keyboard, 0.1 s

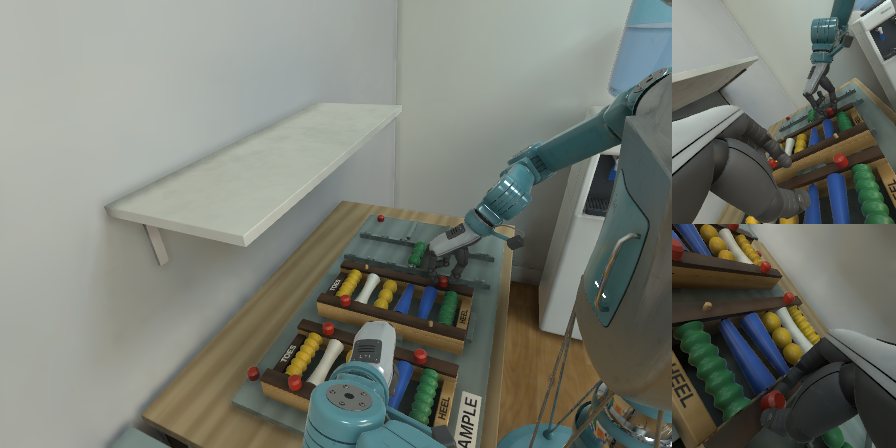R 207 535 651, -3 100 0, -100 -3 8, 8, tips 15 30 124, 15 62 125, 6 44 63. L 47 447 352, 20 90 39, -7 41 -91, 17, tips 15 -25 124, 16 -70 126, 6 -43 74. Base. Camera 618, -3 50 86, 100 6 0

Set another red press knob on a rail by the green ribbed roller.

R> thumb 0 -4 1 index 0 4 1 middle 0 -2 0
